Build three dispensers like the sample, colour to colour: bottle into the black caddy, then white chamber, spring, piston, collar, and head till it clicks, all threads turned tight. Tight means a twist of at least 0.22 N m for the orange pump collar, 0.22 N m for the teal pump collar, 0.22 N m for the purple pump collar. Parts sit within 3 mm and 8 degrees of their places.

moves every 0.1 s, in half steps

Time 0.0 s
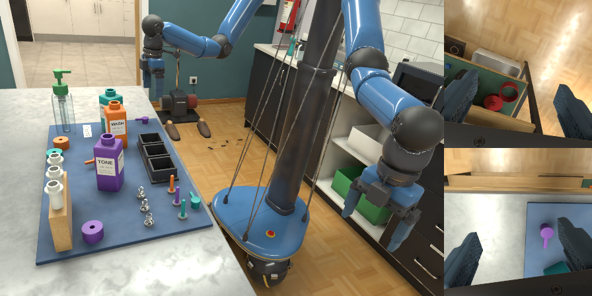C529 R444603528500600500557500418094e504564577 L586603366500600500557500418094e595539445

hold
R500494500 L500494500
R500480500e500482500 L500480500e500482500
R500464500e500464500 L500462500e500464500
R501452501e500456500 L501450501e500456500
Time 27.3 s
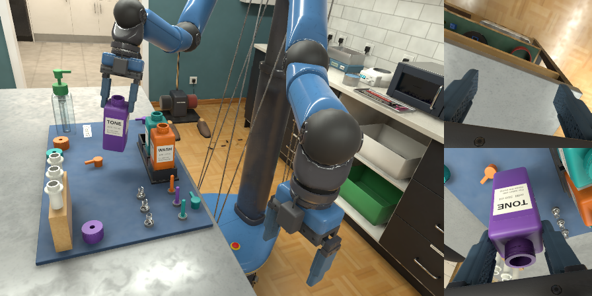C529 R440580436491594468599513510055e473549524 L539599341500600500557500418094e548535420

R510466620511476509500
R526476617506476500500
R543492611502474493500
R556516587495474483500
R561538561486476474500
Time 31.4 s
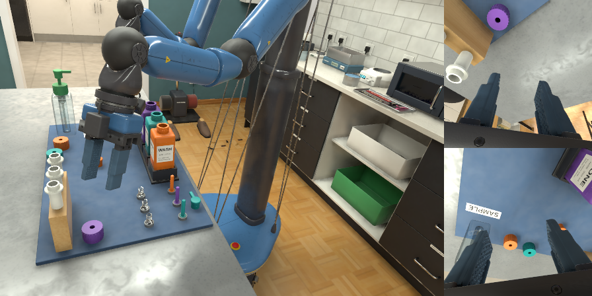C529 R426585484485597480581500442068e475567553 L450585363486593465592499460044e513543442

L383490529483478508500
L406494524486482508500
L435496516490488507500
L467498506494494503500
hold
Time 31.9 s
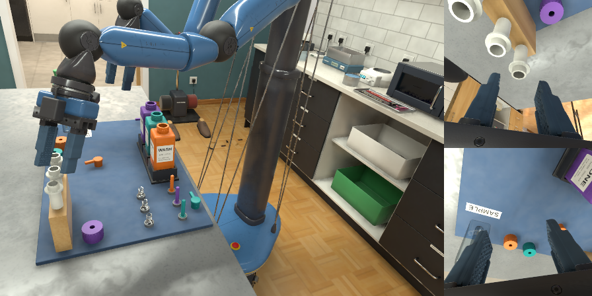C529 R425585484485597479581500442068e475567553 L431584367487588455596500471044e500535446

hold
hold
L501500501
hold
hold
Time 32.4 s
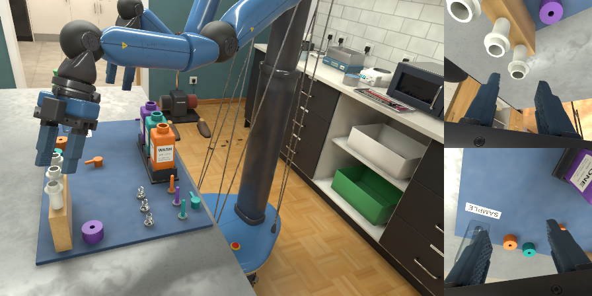C529 R426585484485597479581500442068e475567553 L431584367487588455596500471044e500535446

hold
L499500496487500504500
L499502490474500508500
L495510486466500511500
L493514481462500512500
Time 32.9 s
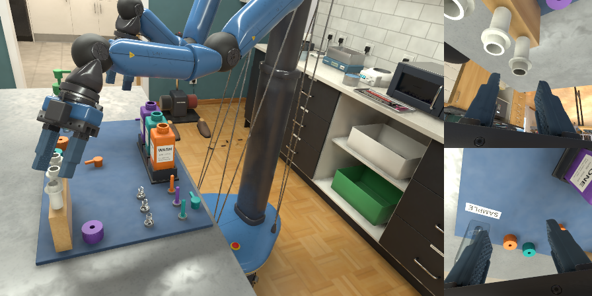C529 R426585484485597480581500442068e475567553 L431585365483579441596500471044e503542450

L495518486474500508500
L496518490489500503471
L497514494
L500512497
hold
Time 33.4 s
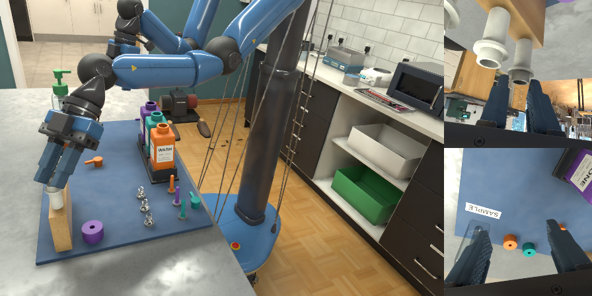C529 R425585484485597480581500442068e475567553 L430589362480571432596500471020e504544452

L501500501
hold
hold
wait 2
L500474500
L500442500
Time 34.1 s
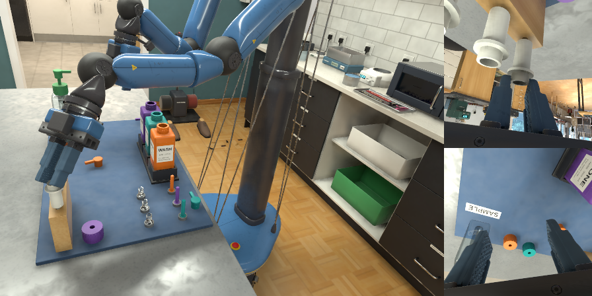C529 R425585484485597480581500442068e475567553 L430587363480571432596500471020e504544452

L500408500
L501386501500502500500
L505386509500504500500
L511402520500506500500
L529424550497510500500
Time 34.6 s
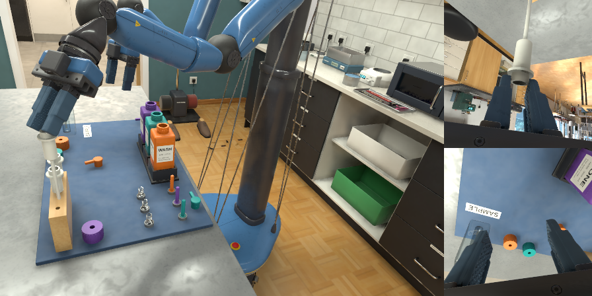C529 R426585484485597479581500442068e475567553 L431560365478571433595500468020e504543452

L546442583497514500500
L559462602499514501500
L564474607500514500500
L566484612499514499500
L564490613499514499500
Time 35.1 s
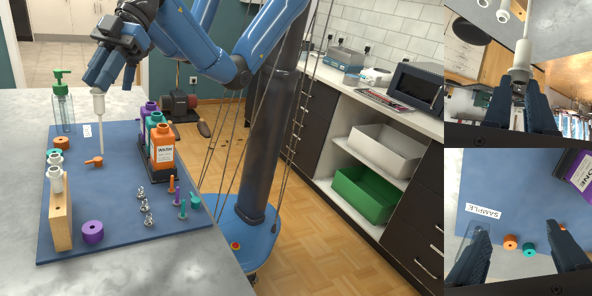C529 R426585484485597479581500442068e475567553 L446549391468569435590500456020e516559465

L563492612501514499500
L564490610501514499500
L564492610501516499500
L563496609501516499500
L552500589504512499500
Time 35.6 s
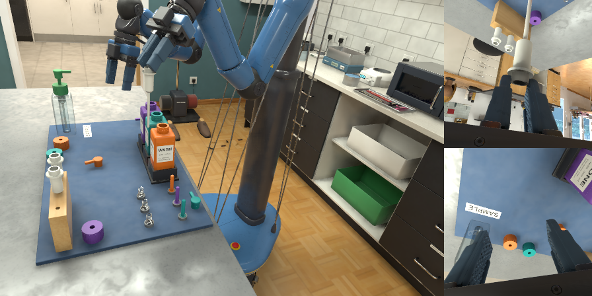C529 R426585484485597480581500442068e475567553 L463547422459569441582500443020e530569480

L535504563504508499500
L518504533
hold
hold
hold
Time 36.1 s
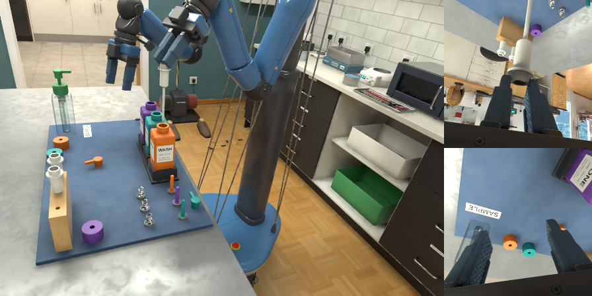C529 R426585484485597479581500442068e475567553 L468547430458571443580500440020e534571483

hold
hold
L501522501
L501548501
L500572500
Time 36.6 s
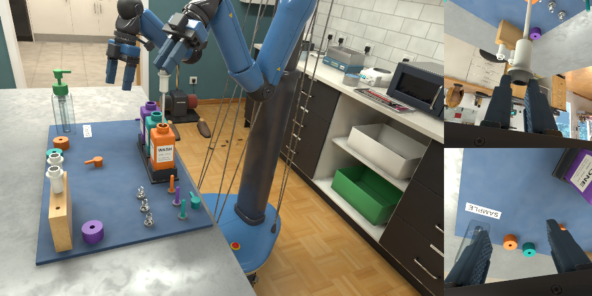C529 R426585484485597479581500442068e475567553 L468551430458571443580500440020e539573486

L500588500
L503586500
L504570502
L501548501
L501528501
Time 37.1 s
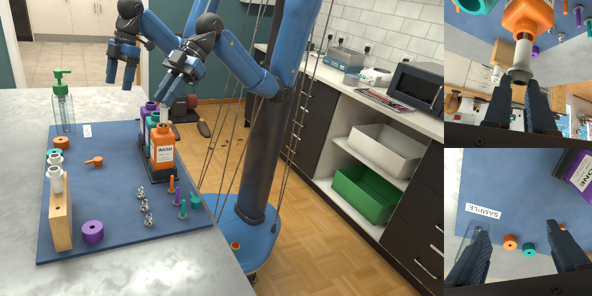C529 R426585484485597479581500442068e475567553 L469572430458571443580500440020e553575493

L500512500
L500504500
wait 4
L500498500
hold
hold
hold
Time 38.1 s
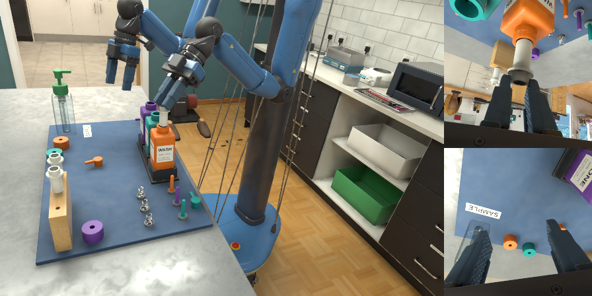C529 R426585484485597479581500442068e475567553 L469574430458571443580500440020e554575493

L500510500
L500522500
L501534501
L501540501
L500534500
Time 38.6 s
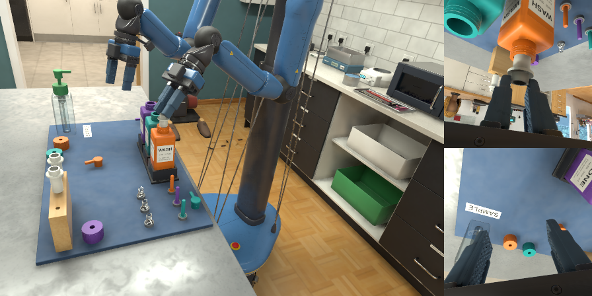C529 R426585484485597479581500442068e475567553 L469580430458571443580500440020e558575495

L500524500499500499516
hold
hold
hold
hold
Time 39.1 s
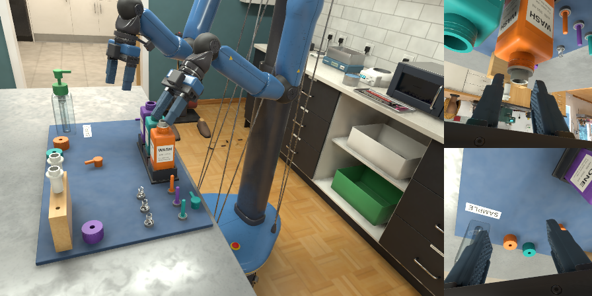C529 R426585484485597479581500442068e475567553 L469584430458571443580499440036e559575496

L500500500
hold
hold
L499480499503498500500
L492460494504496499509
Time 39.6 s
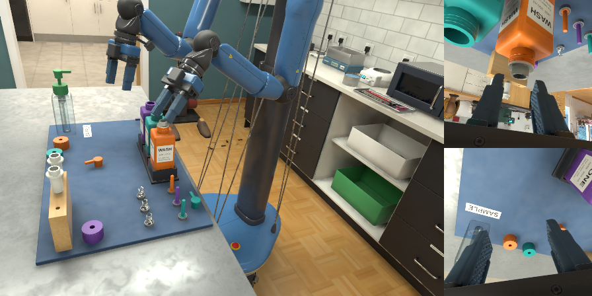C529 R426585484485597479581500442068e475567553 L468581430459571443581500441036e558575495

L471452475506490497500
L449458455509486497500
L428476436511484495500
L418498426513484493500
L415512423513484493500
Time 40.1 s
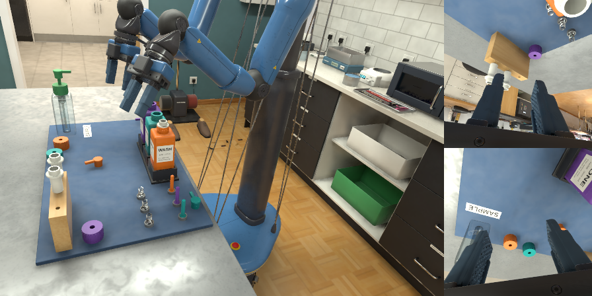C529 R425585484485597479581500442068e475567553 L451575415470578446588501452036e532570481

L417520425513484493500
L417522425513484493500
L417522428511484495500
L424522435511486495500
L432520441510488496500
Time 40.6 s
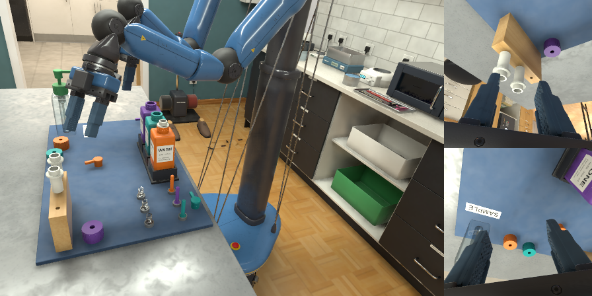C529 R426585484485597479581500442068e475567553 L429581395483586452594500466045e507554465

L442518448509490497500
L456514462506492497500
L474508478504496499500
L490502493
L499500499
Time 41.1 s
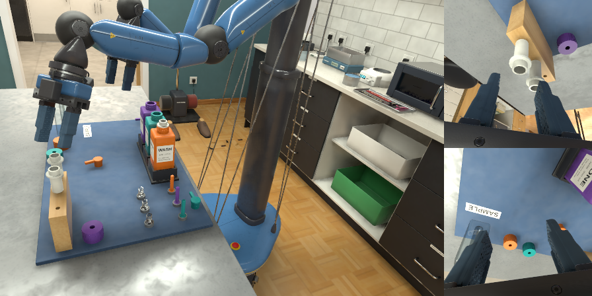C529 R425585484485597480581500442068e475567553 L421583388487588455596499471045e496539456

hold
hold
hold
hold
hold
L501500501487498504500
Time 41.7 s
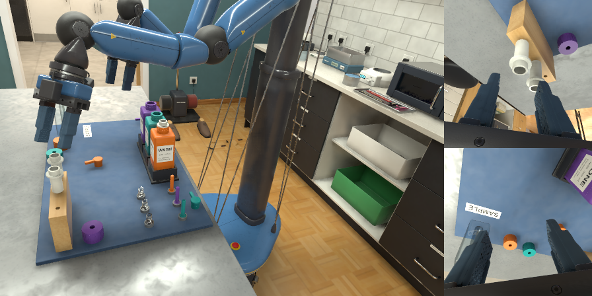C529 R425585484485597480581500442068e475567553 L421584388487588455596500471045e496539456

L500502500474498508500
L499510499464500512500
L499514493460500513500
L499520493474500508500
L497520494490500501471
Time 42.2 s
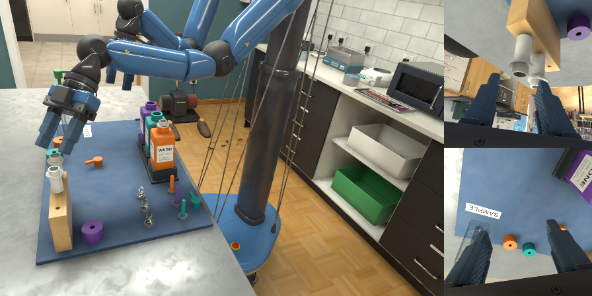C529 R426585484485597479581500442068e475567553 L420586387480572434596500471045e502549464

L499516493
L500512497500500500500
hold
hold
hold
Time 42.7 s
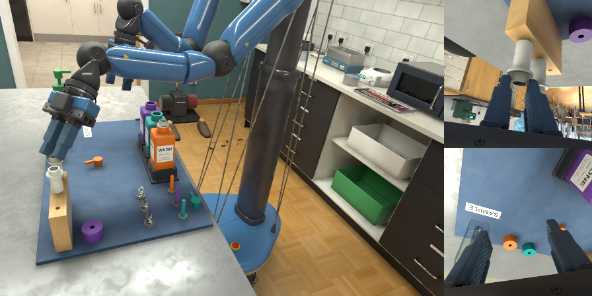C529 R426585484485597480581500442068e475567553 L420589386480571432596500471020e502549464

hold
hold
hold
L500474500
L500444500
L500410500
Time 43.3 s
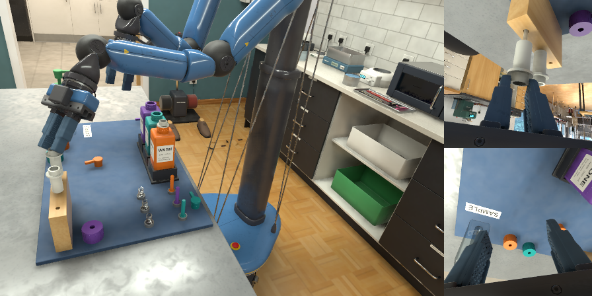C529 R425585484485597480581500442068e475567553 L420584386480571432596500471020e502549464

L501390501
L503388506500504500500
L508402517500510500500
L529422544499516501500
L548440573499520501500
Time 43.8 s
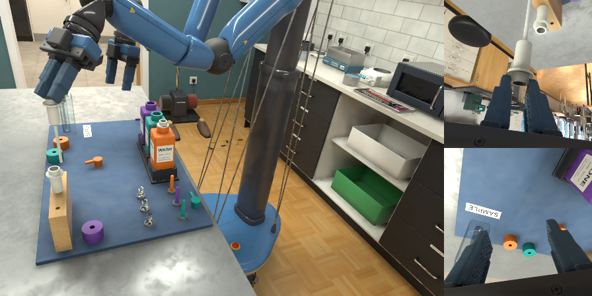C529 R425585484485597480581500442068e475567553 L422559389476571433594500466020e502549464

L560460592497520500500
L566472603497522500500
L569482606499522499500
L567488605500522500500
L567490605500522500500
